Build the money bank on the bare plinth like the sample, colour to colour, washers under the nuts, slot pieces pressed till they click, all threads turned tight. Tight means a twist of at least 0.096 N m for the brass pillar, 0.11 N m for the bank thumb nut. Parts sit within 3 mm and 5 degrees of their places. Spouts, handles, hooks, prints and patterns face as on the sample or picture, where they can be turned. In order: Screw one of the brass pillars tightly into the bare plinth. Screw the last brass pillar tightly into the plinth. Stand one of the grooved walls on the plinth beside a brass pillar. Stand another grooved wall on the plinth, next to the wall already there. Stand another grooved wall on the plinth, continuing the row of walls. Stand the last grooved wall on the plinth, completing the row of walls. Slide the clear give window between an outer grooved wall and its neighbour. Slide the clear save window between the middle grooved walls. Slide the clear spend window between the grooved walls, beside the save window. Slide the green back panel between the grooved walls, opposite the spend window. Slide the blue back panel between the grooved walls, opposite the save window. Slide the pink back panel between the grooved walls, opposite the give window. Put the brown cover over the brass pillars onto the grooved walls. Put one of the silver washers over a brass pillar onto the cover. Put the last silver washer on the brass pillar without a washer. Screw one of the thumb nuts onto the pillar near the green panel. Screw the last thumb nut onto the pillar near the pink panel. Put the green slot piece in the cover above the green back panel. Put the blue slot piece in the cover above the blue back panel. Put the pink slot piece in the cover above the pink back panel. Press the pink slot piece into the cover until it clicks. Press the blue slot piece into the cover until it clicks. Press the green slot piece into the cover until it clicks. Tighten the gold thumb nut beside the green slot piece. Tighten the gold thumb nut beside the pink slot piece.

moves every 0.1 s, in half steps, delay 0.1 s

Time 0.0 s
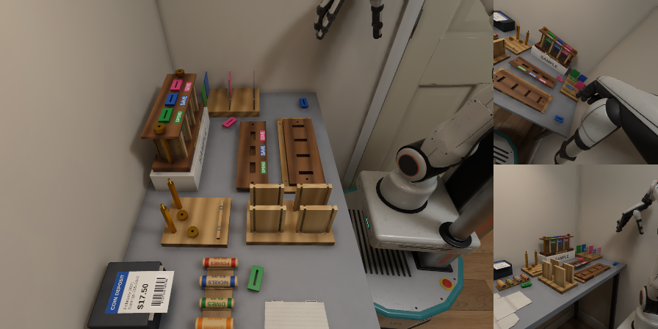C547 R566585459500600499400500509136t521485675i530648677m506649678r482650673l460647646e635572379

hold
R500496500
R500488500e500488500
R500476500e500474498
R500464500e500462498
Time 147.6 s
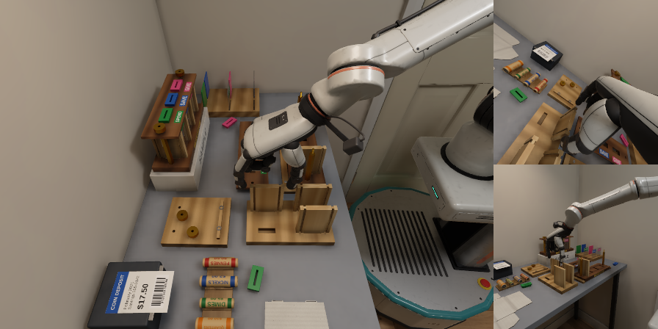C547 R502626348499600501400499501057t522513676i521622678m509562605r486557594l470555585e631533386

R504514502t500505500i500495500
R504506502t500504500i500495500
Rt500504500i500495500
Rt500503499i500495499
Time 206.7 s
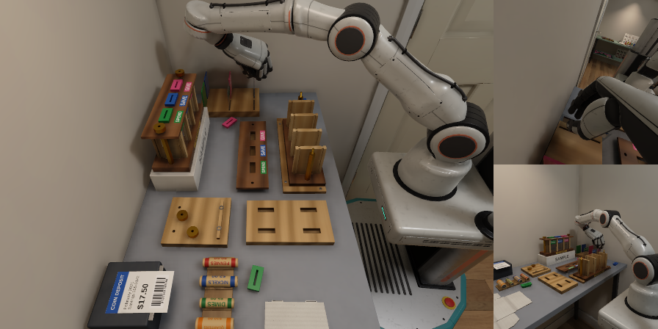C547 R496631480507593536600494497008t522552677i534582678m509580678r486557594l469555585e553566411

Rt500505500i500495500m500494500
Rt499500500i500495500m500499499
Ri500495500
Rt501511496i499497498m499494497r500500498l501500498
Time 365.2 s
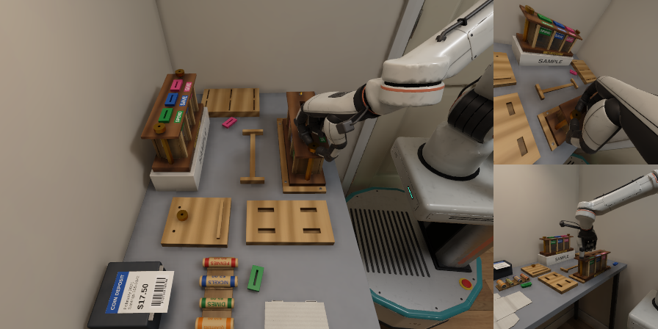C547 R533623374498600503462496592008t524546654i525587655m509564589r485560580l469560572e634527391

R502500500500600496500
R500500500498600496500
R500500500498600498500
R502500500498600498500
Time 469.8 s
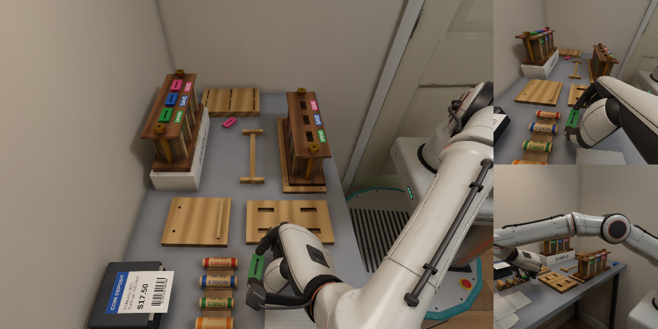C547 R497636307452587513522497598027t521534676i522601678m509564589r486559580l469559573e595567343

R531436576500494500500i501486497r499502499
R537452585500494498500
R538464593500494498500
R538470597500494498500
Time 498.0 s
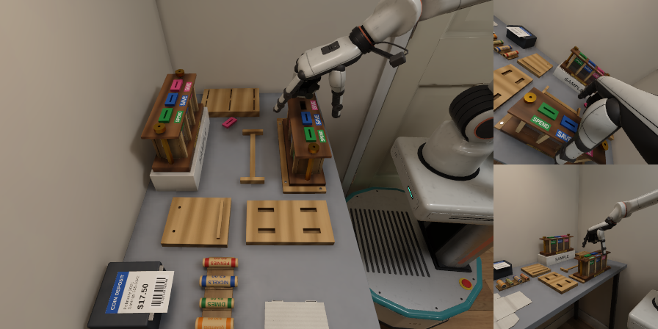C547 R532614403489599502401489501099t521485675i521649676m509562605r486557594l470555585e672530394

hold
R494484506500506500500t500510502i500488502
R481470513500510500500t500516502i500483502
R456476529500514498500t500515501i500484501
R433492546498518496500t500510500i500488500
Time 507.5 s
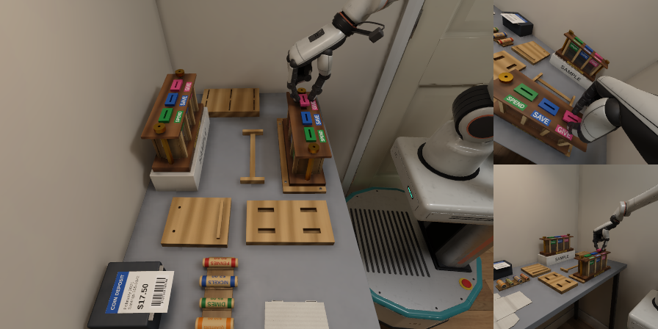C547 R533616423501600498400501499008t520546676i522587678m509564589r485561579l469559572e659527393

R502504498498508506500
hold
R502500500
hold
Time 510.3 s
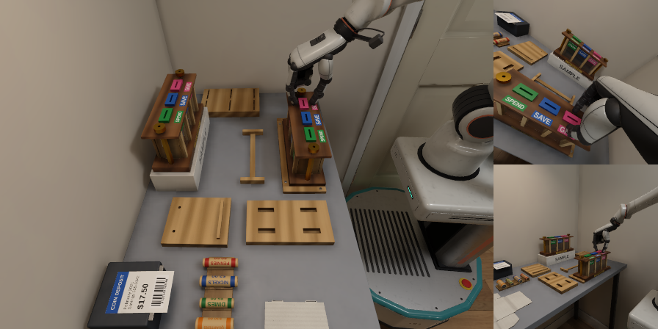C547 R533618422499600497400499502019t521538677i522594678m509562593r486558584l469556576e660527392

R500472502m500500504
R502476500m499500503r500500503l501500502
R500486500r500500503l500500502
R500496500m500500503r500500503l500500502
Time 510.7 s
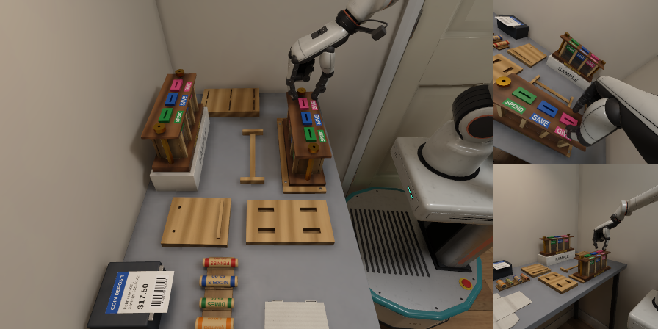C547 R533613422499600497400499502019t521538677i522595678m509562601r486557590l469556580e661527392

Rm500500503r500500503l500500502
Rm500500503l501500503
Rt501503500i500496500m500500503
R500504500502500498500t501505500i500494500r500500501
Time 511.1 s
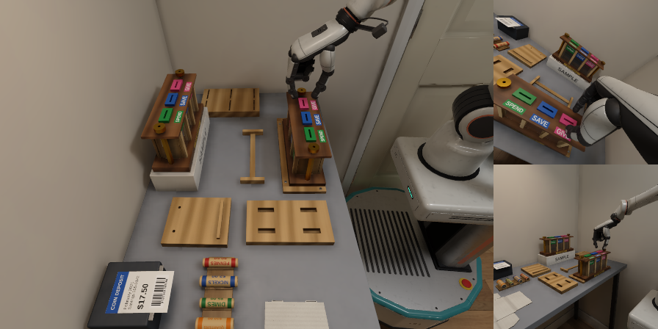C547 R533613422499600497400499502019t521538677i522595678m509562604r486557593l469556584e661527392

R500508502504500498500i500494500
R500508502504500498500t500504500i500494500
R500508502504500498500t500504500i500494500
Rt500504500i501494500
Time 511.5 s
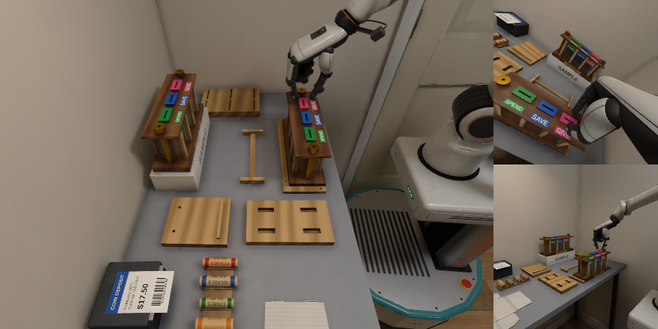C547 R533615423500600499400500502010t522544677i522588679m509562605r486557594l470556584e661527392

Rt500504500i501493500
Rt500504500i501494500
Rt499504500i500494500
R500500500t499504500i500494500
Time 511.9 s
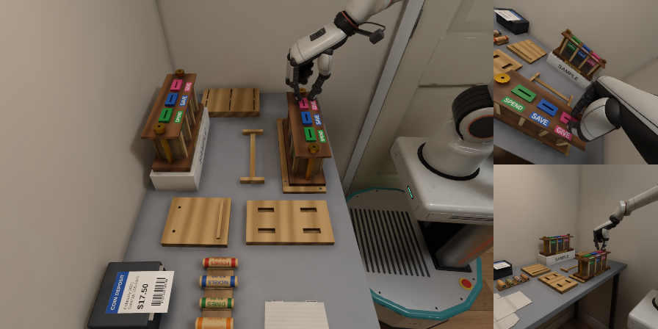C547 R533615423500600500400500502001t522549677i523580679m509562606r486557594l470556584e661527392

Rt500505500i501494500
Rt500505500
Rt500505500i500498499
Rt500505500
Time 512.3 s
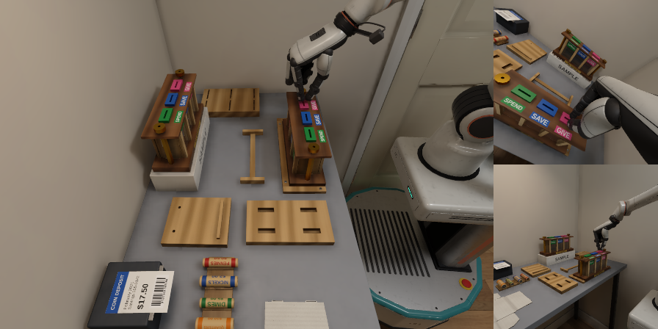C547 R532615423500600500400500502000t521554677i524572678m509562606r486557594l470556584e661527392

Rt500502499i499501500
Rt500503499i500501500m500500499r500500499
hold
Rt501505499i500500499l500500499
Rm500500499r500500499
Rt501504499i500502501r500500499
Rt500504499m500500499r500500499l501500499
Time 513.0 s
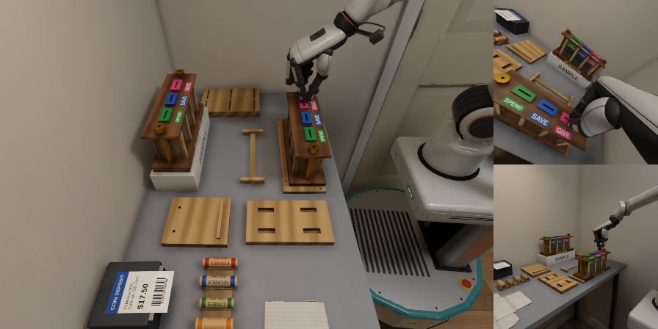C547 R532615423500600500400500502000t521553677i524570677m509562604r486557593l469556584e661527392

hold
Rt500504498i500499499m500500499r500500499
Rt500505498i500498499m500500497r500501498l500500498
Rt500503499i500500499m500500497r500501497
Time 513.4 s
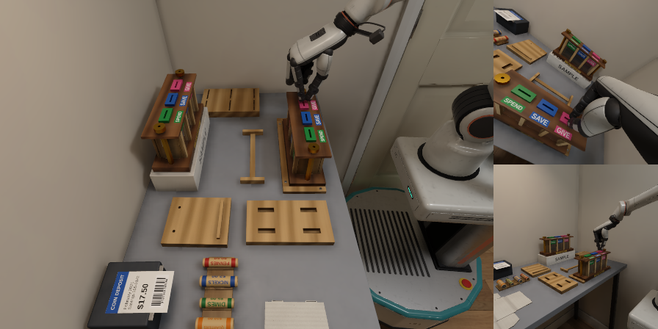C547 R532615423500600500400500502000t521554677i524571678m509562603r486557592l470556583e661527392

Rt501505499i500501500
Rm500500499l501500499
R502500500t501504498i500502500
R502508500
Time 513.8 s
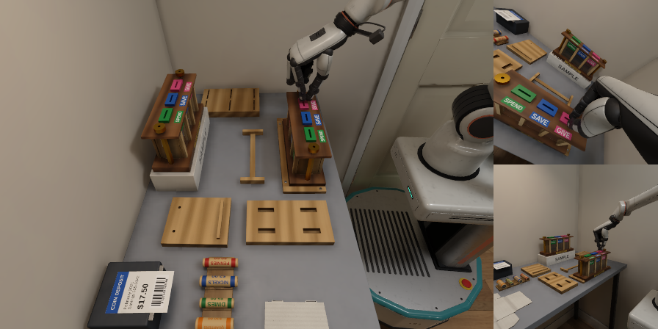C547 R533615423500600500400500502000t521553677i524570677m509562600r486558589l470556581e661527392

R500516500
R500522500t500505499i500502500m500500499r500500499l500501499
R502522500m500500498r499500498l500501498
R502530500t501512497i501498499
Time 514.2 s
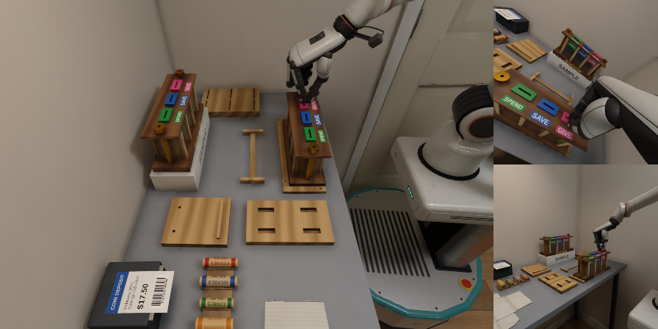C547 R532617423499600500400499502000t521552677i525568677m509562599r486558588l470557580e660527393

R502536500t502522493i502488495m500500498r500501498l500500498
R504538500t503531488i504479489m500500496r500501496l500501497
R504540498t503532488m500500496l501501497
R506540500500500496500i504480490m500500496r500501496l501501497
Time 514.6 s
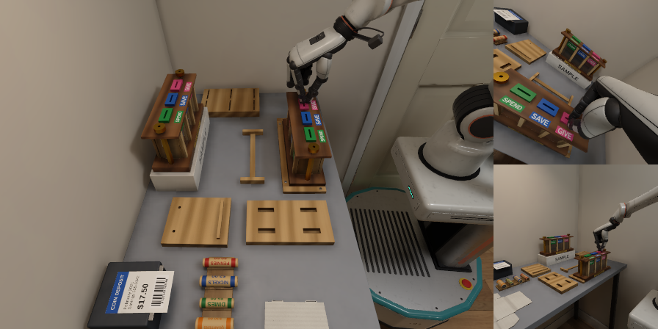C547 R532617423498600500400498503000t520552677i525568676m509562595r486559584l469558576e660527393

Ri505476489m500500496r500501496l500501497
R506542500t504532489m500501496
Rr499502498l500501498
Ri505476488m500502498r499502498
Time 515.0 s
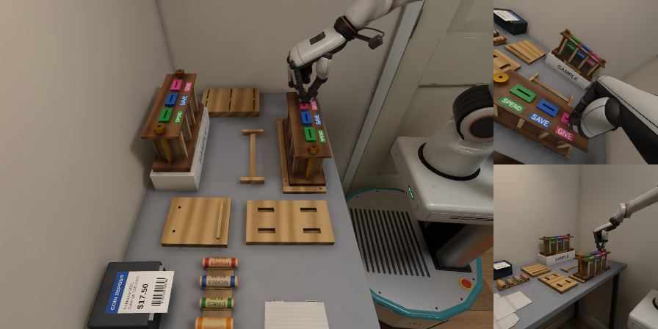C547 R532617423498600500400498503000t520553677i525567677m509563590r486560580l469559573e660527393

hold
R506536500
R506520500
R506504500t504531488
R504490500
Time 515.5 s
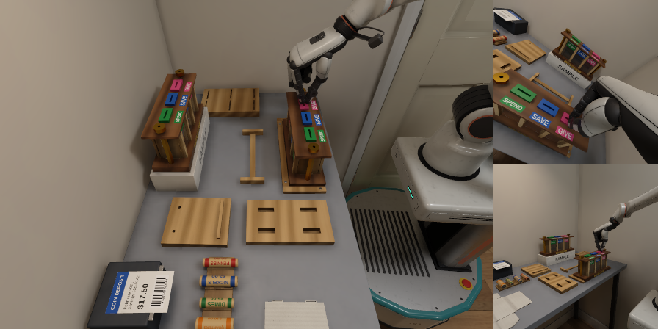C547 R532617423500600500400500503000t520555677i524569677m509564589r485561579l469559572e660527392

R502480496502498498500t504528489i504477489
R501482482502492500500t505529489
R500494464500484500500
R498502442500474498500i503476489
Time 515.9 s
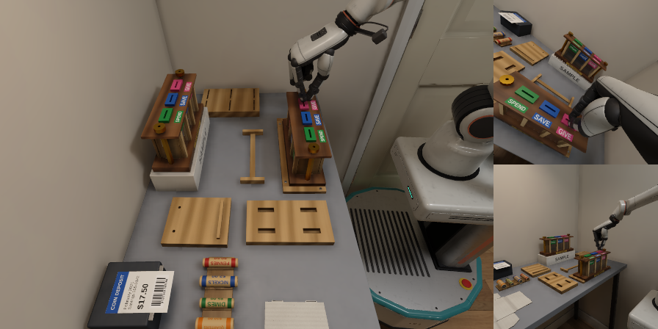C547 R533614419500600501400500497000t520556677i526570678m509564589r485561579l469559572e662528393

R497504430500470498500t504528489
R498504440498474500500
R501504460498482500500t504523491i503480491m500500498r500501498l500501499
R501510482t503515494i502488495m500501496r500501497l500501497
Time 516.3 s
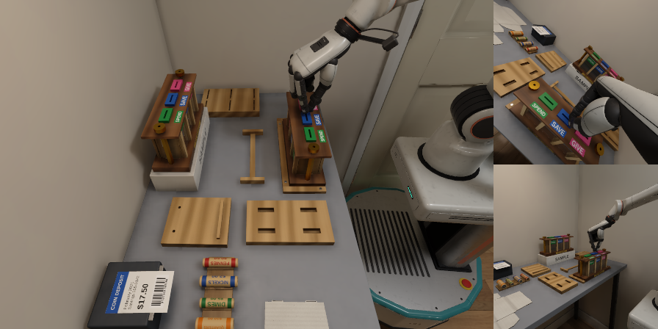C547 R532615406501600502403501478000t520556677i524570678m509564589r485561579l468560572e662527394

R500516496t502507497i501496498r500501497l500501497
R500520500t502502498i501501500m500500499r500501499l500500499
R502524502498500500500t501502498i500502500m500498504r500499503l501498503
R502530502t502508497i501496499m500498508r500498506l502497506
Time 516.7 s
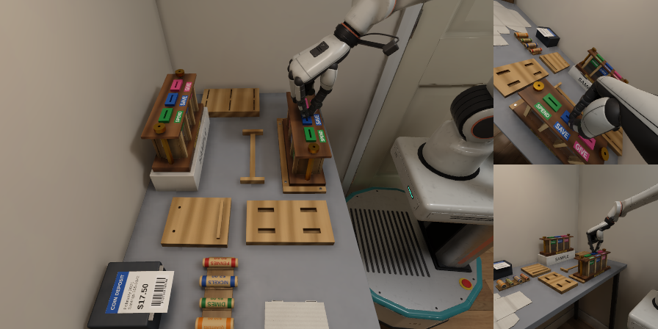C547 R532617405500600500403500477000t520554676i525570677m509564587r486562578l468560570e661527394

R502536500t503519494i503486495r500498506
R504540500t504529490i504478490m500500502r500500502l501500502
R504542498m500500498r500501498l500501499
R502542500500498498500t504529490i503478490l500501498
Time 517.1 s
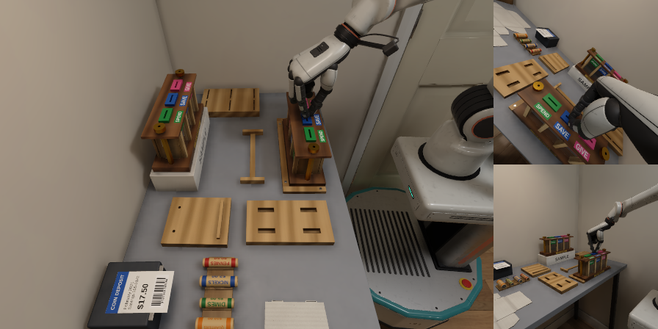C547 R532617405500600500403500478000t519554676i524568676m509563592r486561582l469558574e661527394

R502542502m500501498r500501497
Rm500501498
Rl501501499
Rt505529490
hold
R502538502
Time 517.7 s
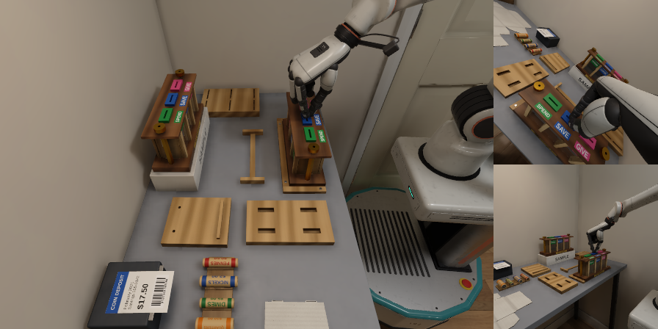C547 R532617405500600500403500477000t519555676i524569677m509564589r486561580l469560572e660527394

R502522502t505529489
R502506502
R500492502
R500482498
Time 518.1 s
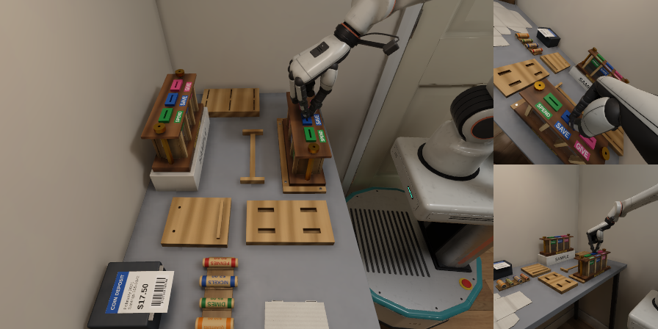C547 R532617405501600500403501477000t518556676i524570677m509564589r486561580l469560572e661527394

R499482484i505476489
R500494464
R498502442
R499504428
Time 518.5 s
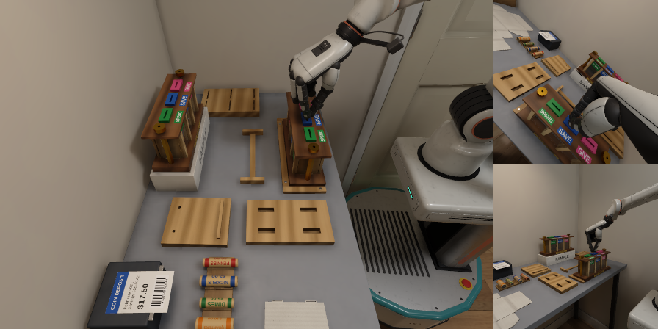C547 R532615397501600500403501477000t518556676i524570677m509564589r486561580l469560572e663528395

R498502440
R500502462t505524491i504480491m500501498r499501498l500501499
R501508482t504516494i503488495m500501496r499501497l499501497
R500516496t503507497i501496498r500501497
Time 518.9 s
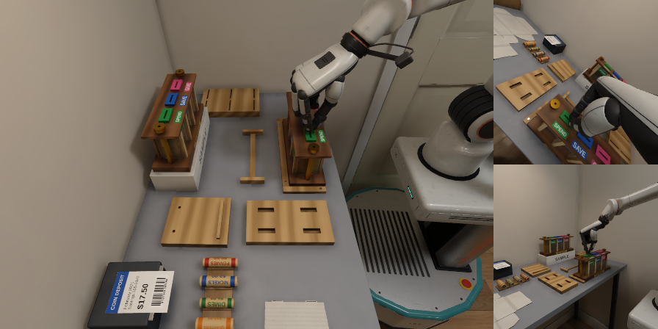C547 R532616388501600501403501477000t519556676i525571678m509565586r485562577l468561570e664528397

R500522500t503502499i501502500m500500499r500501499l500500499
R502524502t502501499m500499504r500499503l501498503
R502532502t503513496i501492497m500498507r500498506l502498506
R502538502t504523491i503481492
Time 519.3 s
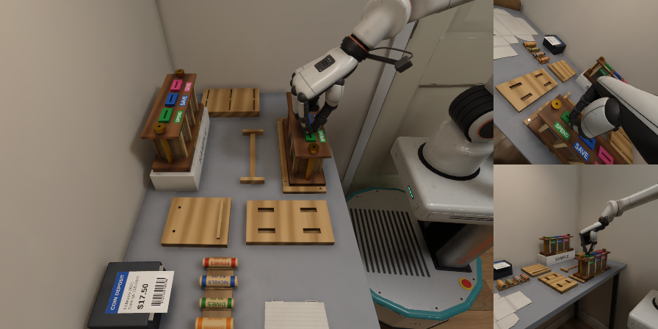C547 R532617388500600500403500477000t519554676i525570677m509564590r486561580l468559573e663527397

R502540502t505528490i504477490m500500501r500500501l501500501
R502542500r500500498
R498542500m500500498r500501497l500501498
Rm500500498
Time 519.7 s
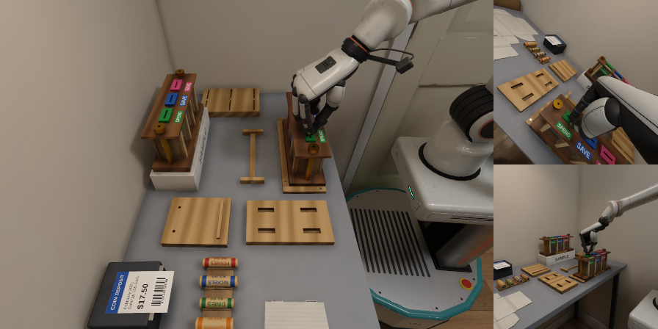C547 R533617387500600500403500477000t516557675i524568676m509564591r486561581l469559573e663527397

hold
hold
R500520506t508527491i504478490
R500500506
